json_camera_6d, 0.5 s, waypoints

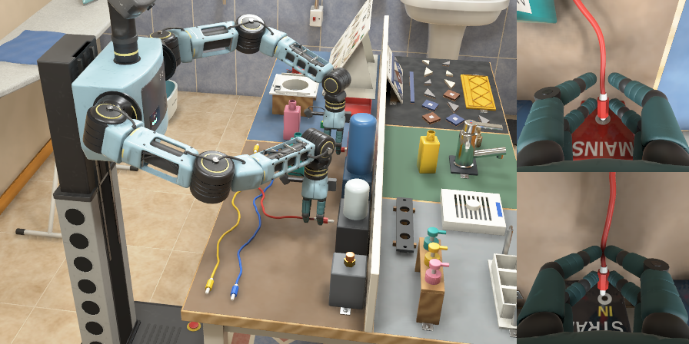R 145 119 1864, 0 85 53, 16 -52 84, 1, tips 18 -8 128, 19 9 129, -19 13 130, -19 -11 130. L 228 -76 2184, 1 85 52, 17 -52 84, 12, tips 19 14 131, 19 -15 131, -19 -15 132, -19 15 132. Base. Camera 1136, 0 -85 -53
{"right": {"position": [0.145, 0.119, 1.864], "rotation": [-0.987, -0.086, 0.139, 0.163, -0.523, 0.837], "gripper": 0.001, "thumb": [0.018, -0.008, 0.128], "index": [0.019, 0.009, 0.129], "middle": [-0.019, 0.013, 0.130], "ring": [-0.019, -0.011, 0.130]}, "left": {"position": [0.228, -0.076, 2.184], "rotation": [-0.986, -0.083, 0.145, 0.167, -0.518, 0.839], "gripper": 0.012, "thumb": [0.019, 0.014, 0.131], "index": [0.019, -0.015, 0.131], "middle": [-0.019, -0.015, 0.132], "ring": [-0.019, 0.015, 0.132]}, "base": [0.000, 0.000, 0.000]}

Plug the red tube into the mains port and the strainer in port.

{"right": {"position": [0.144, 0.120, 1.864], "rotation": [-0.985, -0.091, 0.147, 0.173, -0.521, 0.836], "gripper": 0.000, "thumb": [0.018, 0.024, 0.102], "index": [0.019, -0.036, 0.082], "middle": [-0.019, -0.036, 0.079], "ring": [-0.019, 0.036, 0.079]}, "left": {"position": [0.228, -0.075, 2.184], "rotation": [-0.986, -0.083, 0.145, 0.167, -0.518, 0.839], "gripper": 0.000, "thumb": [0.019, -0.015, 0.114], "index": [0.019, 0.026, 0.103], "middle": [-0.019, 0.028, 0.100], "ring": [-0.019, -0.028, 0.101]}, "base": [-0.001, 0.000, 0.000]}
